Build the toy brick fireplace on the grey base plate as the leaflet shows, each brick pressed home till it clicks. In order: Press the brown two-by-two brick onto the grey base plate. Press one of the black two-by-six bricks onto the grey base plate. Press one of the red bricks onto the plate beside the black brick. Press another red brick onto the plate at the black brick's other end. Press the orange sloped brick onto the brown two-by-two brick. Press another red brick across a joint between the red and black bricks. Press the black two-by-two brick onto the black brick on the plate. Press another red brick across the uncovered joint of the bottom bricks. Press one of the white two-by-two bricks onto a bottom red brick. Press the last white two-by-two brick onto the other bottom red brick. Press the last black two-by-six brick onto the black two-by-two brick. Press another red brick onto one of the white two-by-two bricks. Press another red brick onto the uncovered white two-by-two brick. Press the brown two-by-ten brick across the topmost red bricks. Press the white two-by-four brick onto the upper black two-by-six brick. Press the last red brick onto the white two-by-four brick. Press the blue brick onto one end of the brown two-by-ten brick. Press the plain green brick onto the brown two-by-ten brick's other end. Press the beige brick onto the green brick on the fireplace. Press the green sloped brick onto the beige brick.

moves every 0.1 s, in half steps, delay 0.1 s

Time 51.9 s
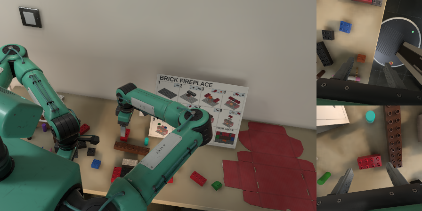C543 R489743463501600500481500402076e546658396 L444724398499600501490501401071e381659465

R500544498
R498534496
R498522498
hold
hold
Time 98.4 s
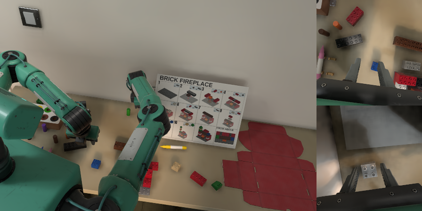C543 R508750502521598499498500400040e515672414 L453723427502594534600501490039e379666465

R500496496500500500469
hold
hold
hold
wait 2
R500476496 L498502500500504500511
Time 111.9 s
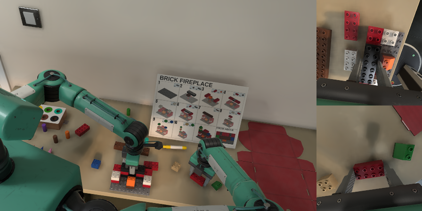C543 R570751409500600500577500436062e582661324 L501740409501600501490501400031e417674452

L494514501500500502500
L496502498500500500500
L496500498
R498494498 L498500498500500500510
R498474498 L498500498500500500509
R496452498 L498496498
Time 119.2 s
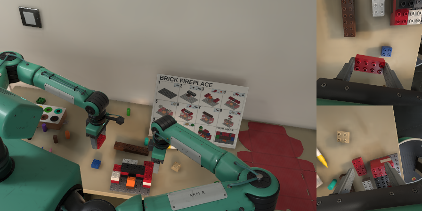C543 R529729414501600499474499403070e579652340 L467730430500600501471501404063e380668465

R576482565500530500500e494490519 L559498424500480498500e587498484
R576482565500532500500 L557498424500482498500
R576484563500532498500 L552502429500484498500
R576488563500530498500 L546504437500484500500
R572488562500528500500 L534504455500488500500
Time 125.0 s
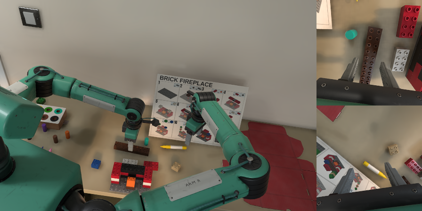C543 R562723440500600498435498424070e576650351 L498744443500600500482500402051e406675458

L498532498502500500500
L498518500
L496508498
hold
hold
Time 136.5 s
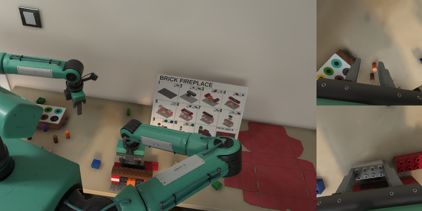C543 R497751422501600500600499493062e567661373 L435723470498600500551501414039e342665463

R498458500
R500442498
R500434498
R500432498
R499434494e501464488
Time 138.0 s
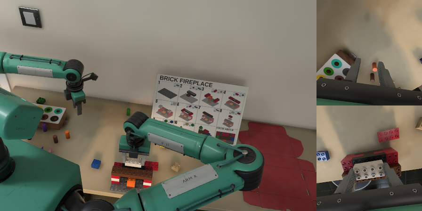C543 R501727408501600499600499492062e573650356 L435723471498600500551501414039e342664463

R498500500
R498514502
R500526502e495506513
R502528500e497508510
R500522498
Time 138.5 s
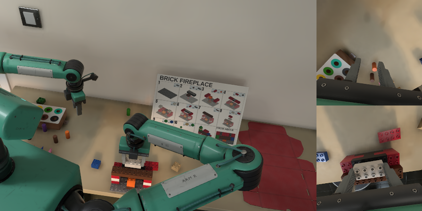C543 R501731409501600499600499492062e573651358 L435723470498600500551501414039e342664463

R500518496
R500514496
hold
hold
R500510498
R500518496
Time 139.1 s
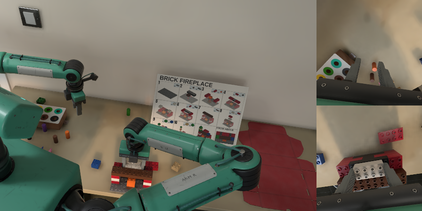C543 R501735408501600500600499492062e573653358 L435723470498600500551501414039e342664463

R499526494498500498500
R501528494
R501526494
hold
hold
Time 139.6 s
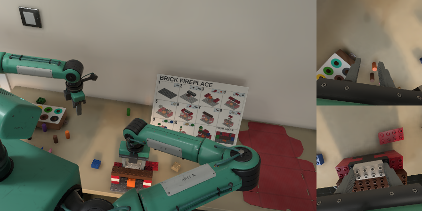C543 R501735408501600500600499492062e573653358 L434723470498600500551501414039e342664463

R500514496498500500500
R500502498500500500500
R498500498
R498500498500500500510
R498500498500500500508
hold
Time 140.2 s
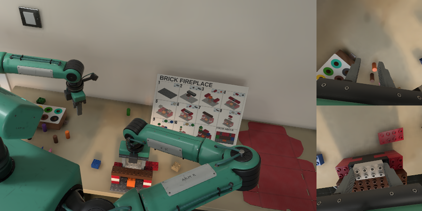C543 R501736409501600500600499491072e573653359 L435723470498600500551501414039e342664463

hold
R500496498
R500484498
R500470498
R508462503
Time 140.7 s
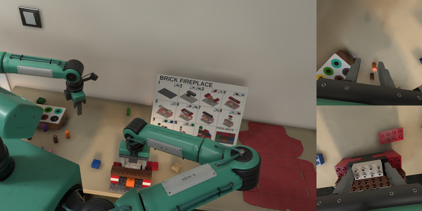C543 R501734409501600500600499491070e573653358 L435723470498600500551501414039e342664463

R519462512500498500500
R541474528e508490479
R558492539500496502511e506496479
R564510544
R562524542500496500500
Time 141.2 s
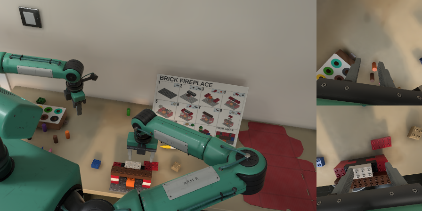C543 R511728415500600500600500494081e575650352 L435723470498600500551501414039e342664463

R545534530
R528538518502498500500
R513536507
R504530502
R498518498
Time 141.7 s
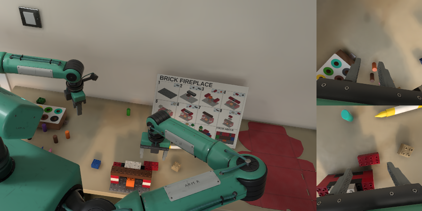C543 R520737421500600500600500496081e576656352 L435723470498600500551501414039e342664463

hold
hold
hold
R498518498
R496538498
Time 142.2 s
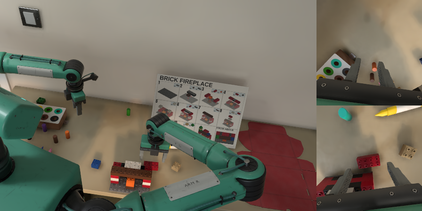C543 R520739421500600500600500495081e576656353 L435723470498600500551501414039e342664463

R496548498
R498544500e492516521
R498534498
R498520498500500500500
R500510498
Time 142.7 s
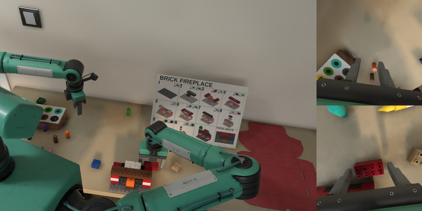C543 R520751421500600500600500496081e575661356 L435723470498600500551501414039e342664463

R500502498
hold
R498498498500500500460
R498498498500500500460
R500498500500500500460
R500498500500500500460
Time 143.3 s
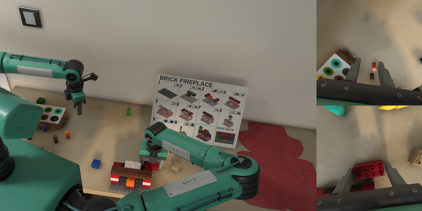C543 R520751421500600500600500496063e575661356 L435723470498600500551501414039e342664463

R500498498500500500490
R498498498500500500490
R498498498500500500490
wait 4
R500478498
R500458498
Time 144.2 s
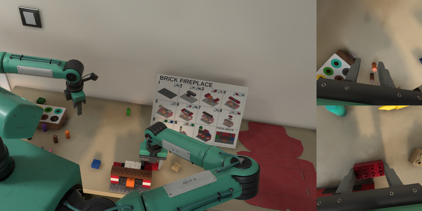C543 R520750421500600499600500496062e575660356 L435723470498600500551501414039e342664463

R500442498
R498436498
R498430500
R498432498
R489438491e497470494
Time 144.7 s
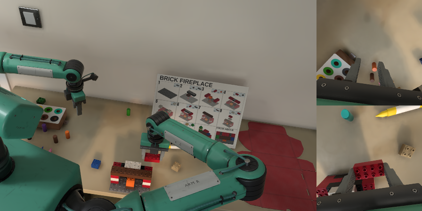C543 R520733421500600500600500496062e576654352 L435723470498600500551501414039e342664463

R478446484500502500500e496472498
R459462472500504498500e495480507
R442480459500504498500e493484513
R435494454500504500500
R438502456498504500500
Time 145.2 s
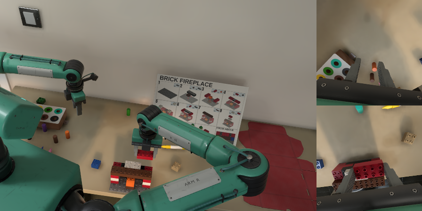C543 R508725413501600500600499493062e574648353 L435723470498600500551501414039e342664463

R453506466
R470508477500502500500
R485504487
hold
hold
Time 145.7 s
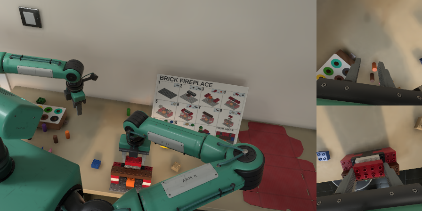C543 R501726408501600500600499491062e573648356 L435723470498600500551501414039e342664463

hold
R498508500
R496516498500498502500
R496518498
R498514498
hold
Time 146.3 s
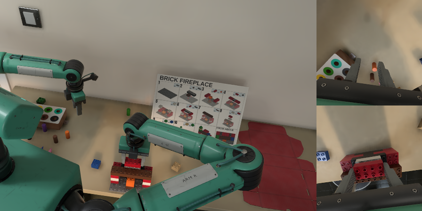C543 R501730408500600499600500492062e573651357 L435723470498600500551501414039e342664463

hold
R500510496
R500518496498502500500
R499526494
R501528494
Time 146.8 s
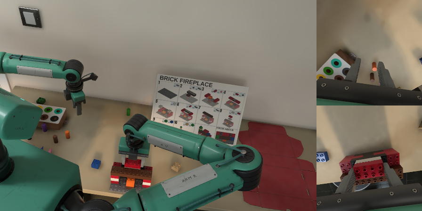C543 R501731408500600500600500491062e573651357 L434723470498600500551501414039e342664463

R501526494
hold
R501526494496500500500
hold
hold
R500514496498500500500
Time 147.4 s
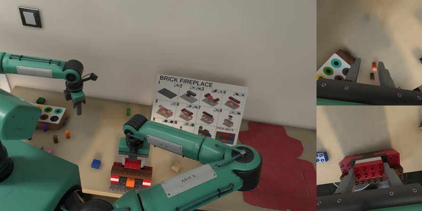C543 R501731408500600499600500491062e573651358 L434723470498600500551501414039e342664463

R498502498500500500500e497494506
R498500498
R498500498500500500510
R498500498500500500508
hold
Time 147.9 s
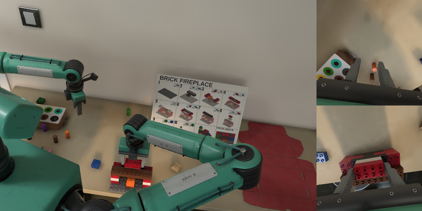C543 R500731408500600499600500491072e573650358 L435723470498600500551501414039e342664463

hold
R500496498
R500484498
R498472498
R488466501
R476464504500502500500
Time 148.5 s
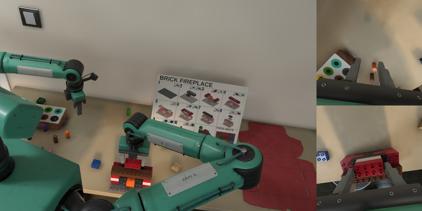C543 R500727409500600499600500491070e573648358 L435723470498600500551501414039e342664463

R455472510500506500500
R435482516500508500480
R421494519500508500500e453484577
R417504520500508500500e445490581
R413516520500510500500e441498584
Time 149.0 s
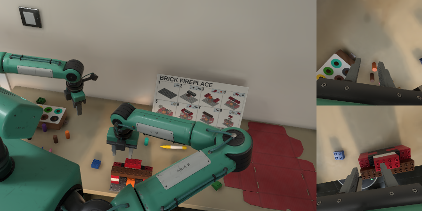C543 R485722413501600499599499486050e563644374 L435723470498600500551501414039e342664463

R413528520502510502500
R419536518502508502500
R429540515500508502500
R449542511500506502500
R470540507
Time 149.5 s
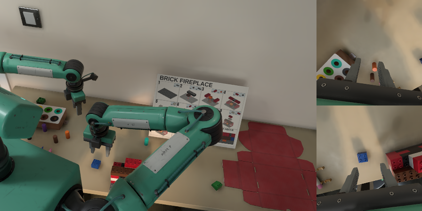C543 R464731419500600499597500477050e547649393 L434723470498600500551501414039e342664463

R488536501502502500500
R496528498
R500516498
hold
hold
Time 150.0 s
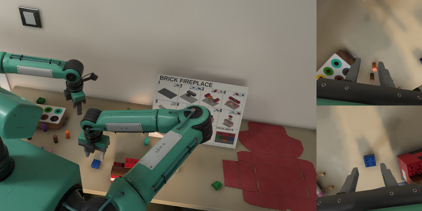C543 R462739419500600500597500476050e545653396 L434723470498600500551501414039e342664463

hold
hold
hold
R502498498
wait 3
R502520498e494508505
R504540498
R502548498500498500500
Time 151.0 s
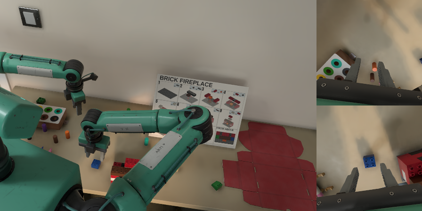C543 R462742419500600500597500476050e545655396 L434723470498600500551501414039e342664463

R500546498
R500534498
R502520498
R500510498
R500502498
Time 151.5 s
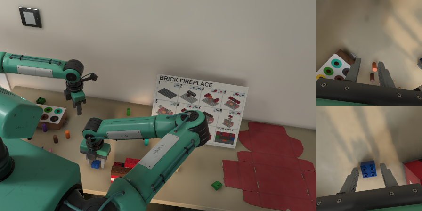C543 R463751419500600500597500477050e544660397 L434723470498600500551501414039e342664463

hold
R500498498500500500460
R500498498500500500460
R500498498500500500460
R500498498500500500469
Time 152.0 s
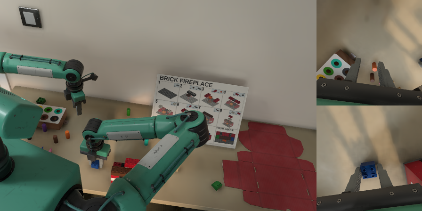C543 R462751419500600500597500477031e544660397 L434723470498600500551501414039e342664463

hold
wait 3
R502480498 L490502505500504500511
R502462498502502500500 L477508512500508500500
R506446497500508500500 L456512526500518500500
R513440493500516498500 L437514538502526500500
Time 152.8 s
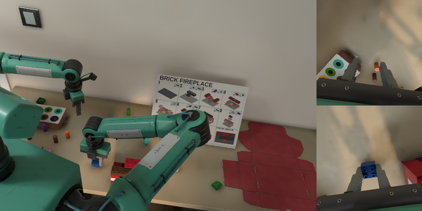C543 R463746419500600500597500476030e546656396 L431725473498600500548500412050e337665462

R527432487500526500500e529456467 L424516547502530498500
R541432484500534500500e538456456 L418518552500532498500
R548434481500538500500e545462448 L417518554500534500500
R554440479498538500500e543468444 L418520552500534500500
R556452479498538500500e547472439 L416520552500534500500
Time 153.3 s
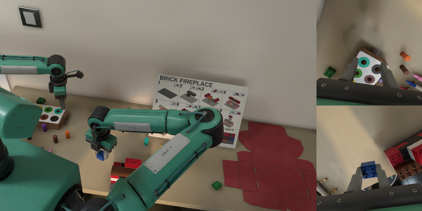C543 R472729416501600500586500450030e556645383 L410730487500600500520500402050e320668455

R554462479500536500500 L416518552500534500500
R554472479500536498500 L417518554502534500500
R556478479500538498500 L417520554502534500500
R556484481500538500500 L422518549500532502500
R556488479500538500500 L432514544500530502500e485502489
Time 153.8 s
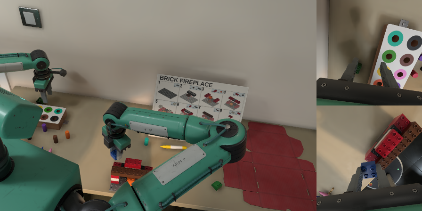C543 R487720410501600500564500423030e567642367 L388736502500600500488500401050e310670449

R556492479500538500500 L451512531500522500500e489496493
R554494479500538500500e529502441 L470510519502512500500e494500499
R554496477498538500500 L485504507502506500500
R554496479500536500500
R556500479500538500500
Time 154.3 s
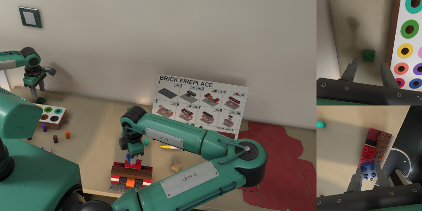C543 R501719405500600500533500406030e575644350 L378739509501600500474500403050e308670447

R556502479500538498500
R550506481500536498500
R545508484500536500500
R533512487500530500500e507508469
R519518490500522498500
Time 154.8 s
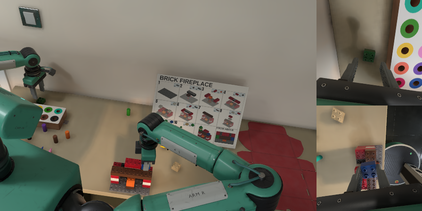C543 R514720400500600500499500400030e579648336 L378739509500600500474500403050e308670447

R508524495
R502530498500504500500
R500520498
hold
hold
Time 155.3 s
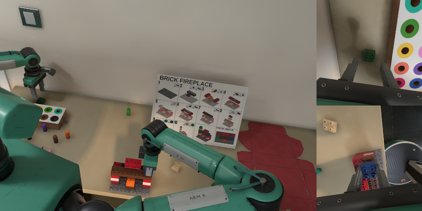C543 R516726399501600499491499400030e579650336 L378739509500600500474500403050e308670447

hold
R498508498 L502518500
R498518498500500502500 L502538500
R500520500 L502546500
R500514500 L500542500500500500500
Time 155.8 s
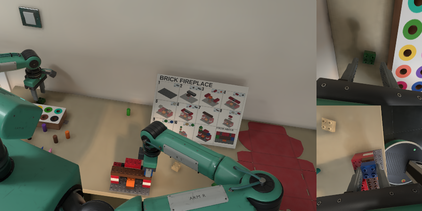C543 R516729399500600499492499400030e580651336 L379744509500600500474500403050e309672448

L500532498
L500520498
hold
hold
L500498498500500500460
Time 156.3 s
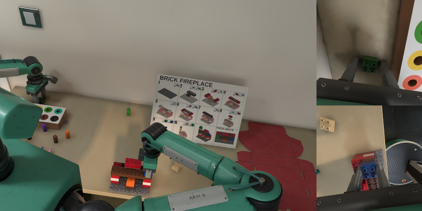C543 R516730400500600500491500400030e580651337 L379751509500600500474500403050e309674448

L500498498500500500460
L500498498500500500460
L500498498500500500469
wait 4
R500496496
R498492496
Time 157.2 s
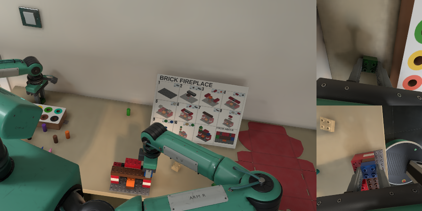C543 R516730400500600500491500400030e580651337 L379751509500600500474500403030e309674448

hold
R500500498
R500504498
R500506498
R500504498
